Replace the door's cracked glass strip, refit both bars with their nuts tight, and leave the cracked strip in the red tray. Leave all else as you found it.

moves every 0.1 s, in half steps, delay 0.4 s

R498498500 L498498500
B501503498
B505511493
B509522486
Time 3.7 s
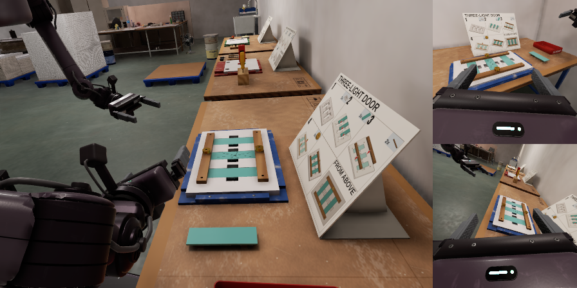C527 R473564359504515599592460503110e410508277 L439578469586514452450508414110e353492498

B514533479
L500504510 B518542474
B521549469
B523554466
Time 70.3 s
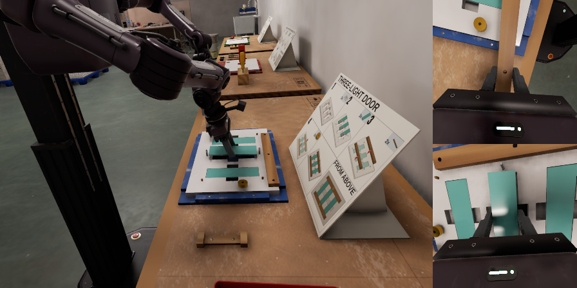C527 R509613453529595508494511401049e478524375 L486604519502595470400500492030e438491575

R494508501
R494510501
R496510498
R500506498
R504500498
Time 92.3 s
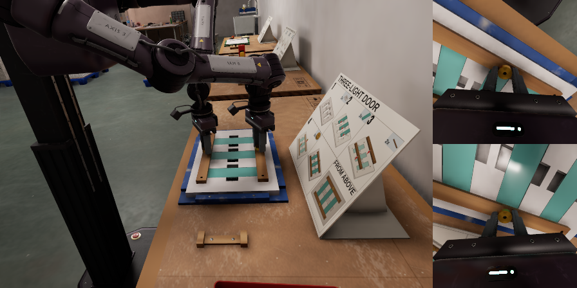C527 R531611451499600500462500593035e477528401 L487611453500600500463500593031e494491508

hold
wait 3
R496498500
hold
hold
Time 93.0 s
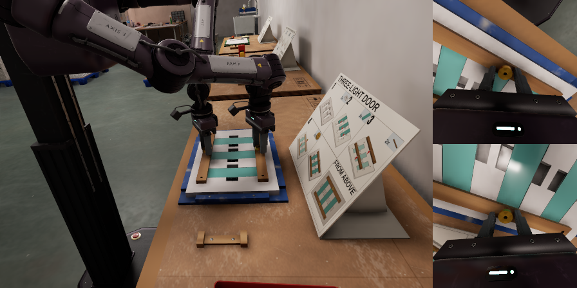C527 R531611451499600500462500593037e477528401 L487611453500600500462500593037e494492508

hold
R496496498500452500500 L498500500500452498500
R496496498500404500500 L498500500500404498500
R498498500502388498500 L498498502500388500500
R498498500502386500500 L498498500500386500500
R496498498500386500500 L498500500500386500500
R496496498500388500500 L498500500500388500500
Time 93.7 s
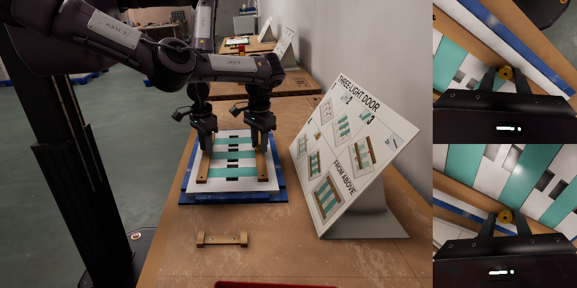C527 R531611451499600500440499580037e477527401 L487611453500600500440500580037e494493509

R498498498500388500500 L498498498500388500500
R498498498502388500500 L498498498500388500500
R496498498502388500500 L498500500500388498500
R496496498500386500500e507476509 L500500500500388498500
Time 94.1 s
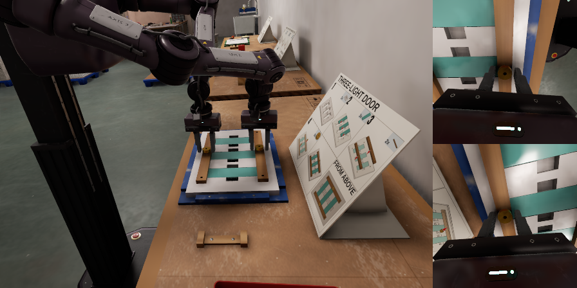C527 R531611451499600500400499506037e480523401 L487611453500600500400500505037e492502515

R496496498500386500500 L498500498500388500500
R498498498502388500500 L498500500500386500500
R498498498502388500500 L498498500500386500500
R496498498500388500500 L498498498500388500500
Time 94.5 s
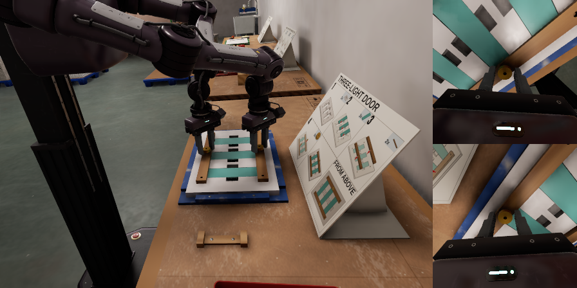C527 R531611451499600499431499427037e481520401 L487611453501600500431500427037e488510520

R496498500502388500500 L498500498500388500500e496508498
R496498500502388500500 L498500500500386500500e502500496
R498496496502388498500 L500498500500388500500e504496496
R496498498502386500500 L498498500500388500500e502498496
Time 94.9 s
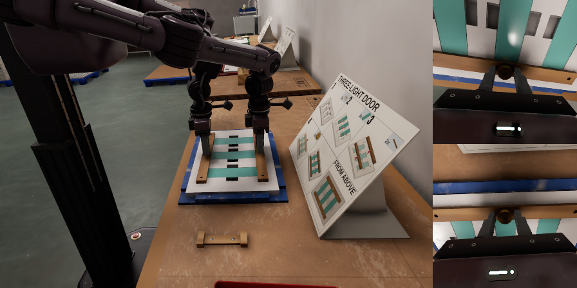C527 R531611451499600499511499401037e483516402 L487611453500600500511500401037e485517522

R496498498500386500500 L498498498500388500500e502496496
R496496500500388498500 L496500498500388500500e500502496
R496498498500388500500 L498498500500386500500e500502498
R498498496500388500500 L498498498500386500500e502498498
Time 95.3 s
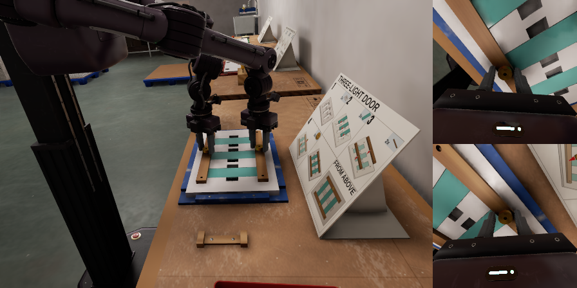C527 R531611451500600500583500445037e485512402 L487611454500600500583500445037e484518523

R498496498502388500500 L498498498500386500500e502498498
R496498498502396500477 L498498498500394500477e498504500
R496498498500434500500 L498498500500434500500
R496498498500476500500 L498500500500476500500
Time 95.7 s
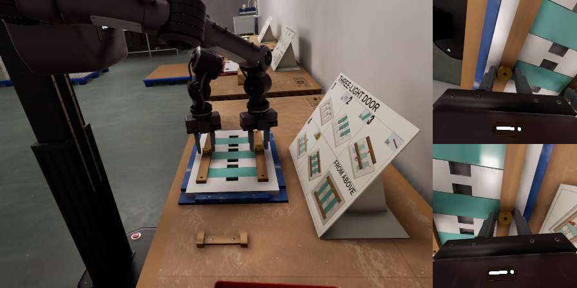C527 R531611451500600499596500528037e486506403 L487611454500600500596500528037e484518522

R498498498500496500500
hold
hold
hold
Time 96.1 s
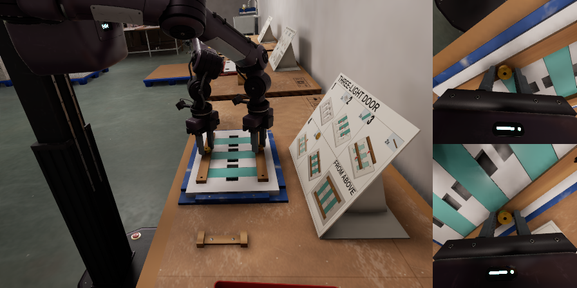C527 R531611451500600500562500579028e487501404 L487611454500600500562500579034e484518523

hold
R498498498500550500500 L498498498500548500500e511482493
R498498498500598500500 L498498498500598500500
R498498498500612500500 L498498498500612500500
R498498496500612500500 L498498498500612500500e517468486
R498498496500612500500 L498498498500614500500
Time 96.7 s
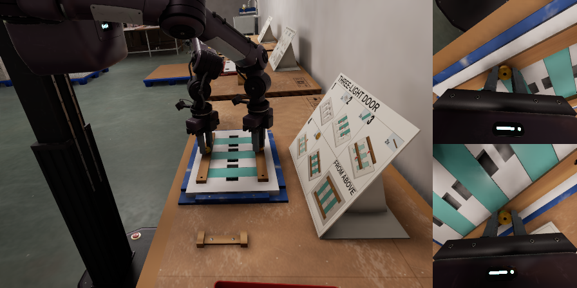C527 R531611451500600500565500576025e487501404 L486611453500600500565500576025e484519523

R496498496498612500500 L498498498502614500500
R496498496498614500500 L498498498502612498500e514466483
R494498497500614500500 L498498498500612500500
R494498497500612500500 L498498498500614500500
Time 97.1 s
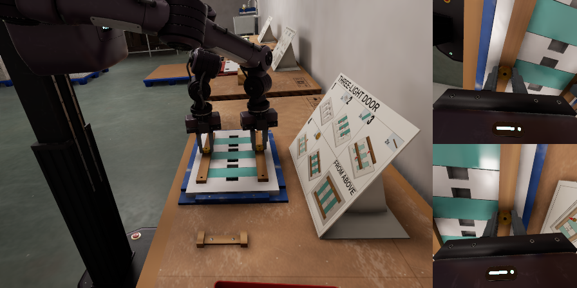C527 R531611451500600500600500500025e486507402 L487611454500600500600500500025e487512520

R494498497500612502500 L498498498500614498500e512464479
R492498499500612502500 L498498498500612500500
R492498499500612500500 L498498498500612500500
R492498499500612502500 L498498500500612498500
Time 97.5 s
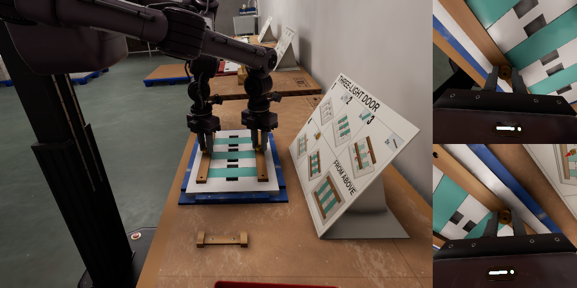C527 R531611451501600500564499423025e485512401 L487611453500600500565500424025e490505517

R492498501500614502500 L498498500500614498500e505478486
R492498501500612500500 L498500500502614500500e502496496
R492498503500612502500 L498498500502614500500e498508504
R492498503500614502500 L498498500500612500500e500500498
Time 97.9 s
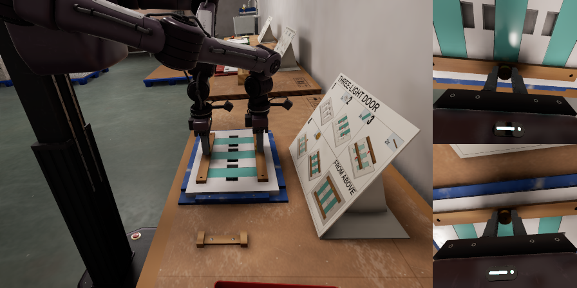C527 R531611451500600499483499401025e483516401 L487612453501600500483500401025e493497512

R494498503500612500500 L498498500500612500500e500500500
R494498503500612500500 L498498500500614500500e500502502
R494498503500612500500 L498498500500614500500e500500498
R496498504500612500500 L498498500500612498500e500500496
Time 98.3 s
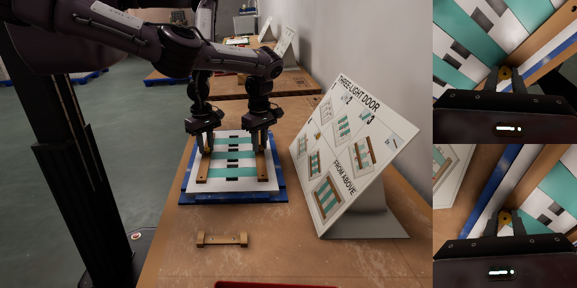C527 R531611450500600499413499450025e481520401 L487612453500600500414500449025e493495511

R496498504500614500500 L498498500500612500500e500500500
R498498504500614500500 L498498500500614500500e501494492
R498498502500604500512 L498498500500606500512
R500498502500566500500 L498498500500566500500
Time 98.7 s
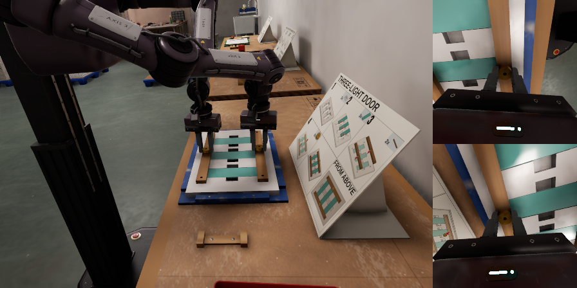C527 R531611450500600500406500533025e479524400 L486612453500600500406500533025e493495510

R500498502500524500500 L498498500500524500500
hold
hold
L500500500
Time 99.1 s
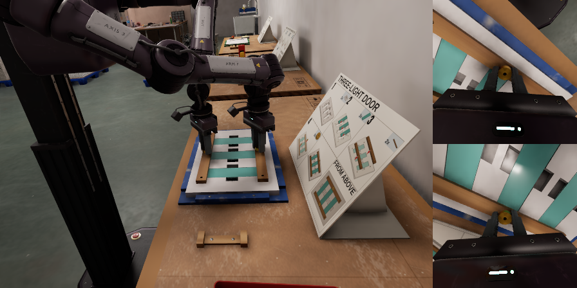C527 R530611451499600500458500591025e477528400 L486612453500600500458500591025e494492508

hold
hold
hold
hold
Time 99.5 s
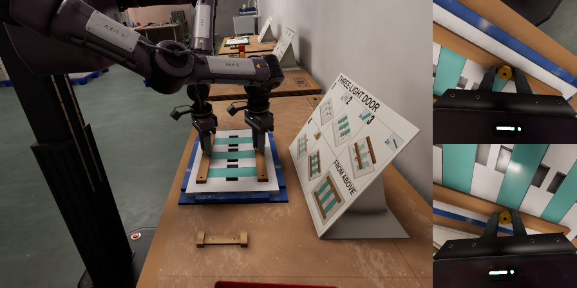C527 R530611451499600500463500593025e476528401 L486611453500600500463500593037e494491508

hold
hold
hold
R498498498502452500500 L498500500500452498500
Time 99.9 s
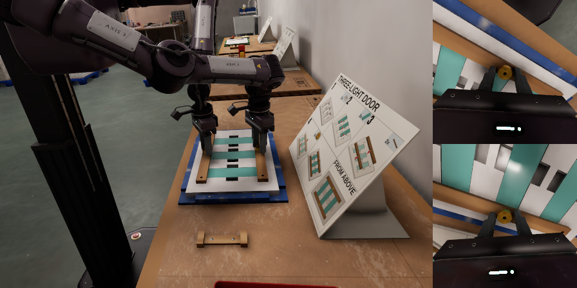C527 R531611451499600500462500593037e476528401 L487612453499600500462500593037e494492508

R498498498502404500500 L498498500500402498500
R496498498500388500500 L498498500500388500500
R496498500500388500500 L500500500500388500500
R498498500500388500500 L498500500500386500500
R498498498500386500500 L498498500500388500500
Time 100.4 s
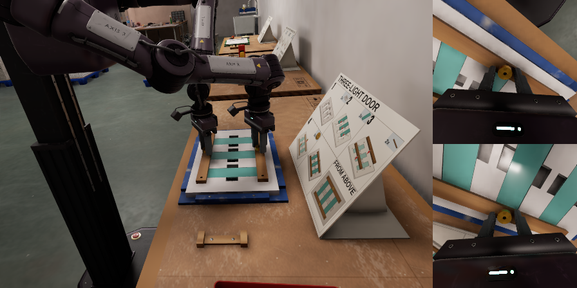C527 R531611451499600500449499586037e477527401 L487612453500600500449500586037e494493509

R496496498502386500500 L498498498500388500500
R496496498502388500500 L498500498500388500500
R496498498500388500500 L498500500500388500500
R498498498500388500500 L498498500500388498500
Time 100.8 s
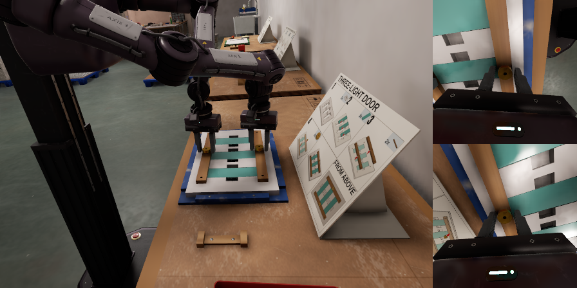C527 R531612451499600499401499517037e479523402 L487612453500600500401500516037e491502515

R496498498502388500500 L498498500500386498500e489526507
R496496498502386500500 L498500498500386500500
R498498498500388500500 L500500498500388500500
R498498500502388500500 L498498498500388500500
